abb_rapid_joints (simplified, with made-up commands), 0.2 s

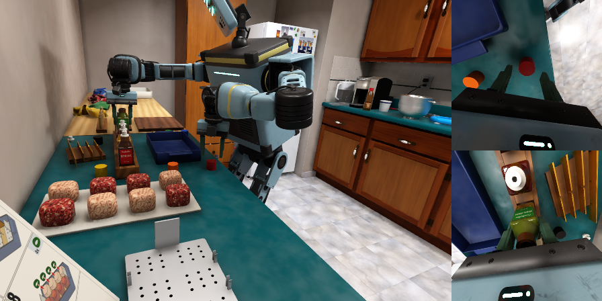R joints 106 33 -82 91 84 -95 -17, 539 -167 130, 2 -1 -100, 96 -26 2, 44. L joints 99 46 -91 136 77 -89 135, 325 163 63, -1 0 -100, -70 71 0, 58. Torso joints 450. Base. Camera 852 867 378, -61 -72 -32, -78 62 7
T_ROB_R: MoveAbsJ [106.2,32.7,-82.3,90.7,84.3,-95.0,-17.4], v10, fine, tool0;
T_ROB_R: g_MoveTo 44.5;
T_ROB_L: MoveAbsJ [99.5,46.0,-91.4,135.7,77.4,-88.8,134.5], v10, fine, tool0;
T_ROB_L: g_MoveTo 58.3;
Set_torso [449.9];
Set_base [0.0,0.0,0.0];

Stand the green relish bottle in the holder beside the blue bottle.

T_ROB_R: MoveAbsJ [105.0,32.9,-82.7,90.6,83.3,-94.0,-18.1], v80, fine, tool0;
T_ROB_R: g_MoveTo 38.5;
